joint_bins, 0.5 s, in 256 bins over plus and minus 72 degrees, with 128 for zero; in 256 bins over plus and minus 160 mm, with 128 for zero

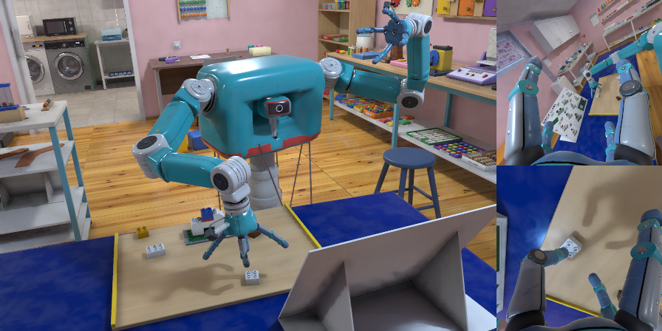R joints 54 56 -40 75 -104 92 52, 548 -389 77, 3 10 -99, -87 49 2, 46, tips 0 -30 123, 96 0 109, 0 30 123, -96 0 108. L joints 53 54 10 117 -63 67 -87, 391 187 518, 20 -98 -7, -96 -21 21, 126, tips 0 73 123, 73 0 123, 0 -73 123, -73 0 123. Torso joints 355. Base. Camera 1319 -800 658, -81 45 -37, 51 86 -6

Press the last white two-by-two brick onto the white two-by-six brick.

132 121 126 113 126 124 122 95 128 128 128 128 128 128 128 128 128 128 128 128 128 128 128 128 128 128 128 255 128 128 128 128 128 128 128 128 128 128 128 128 128 128 128 128
